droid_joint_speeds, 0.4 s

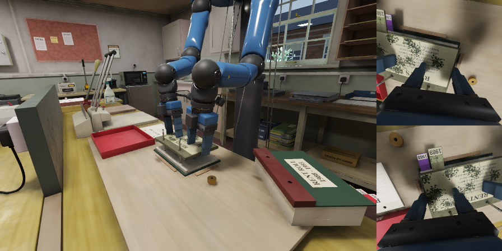R joints -38 34 49 8 -77 36, 508 158 89, 0 17 -98, -2 98 17, 64. L joints 18 14 80 10 -97 -15, 505 311 90, 1 -17 -98, -2 98 -17, 64. Torso joints 801. Base. Camera 807 727 321, -51 -80 -30, -84 55 -3

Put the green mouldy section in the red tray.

[0.00, -0.04, 0.19, 0.00, -0.14, 0.02, 0.33, 0.00, -0.01, 0.12, 0.01, -0.11, 0.03, 0.33, 0.000, 0.000, 0.000, 0.000]
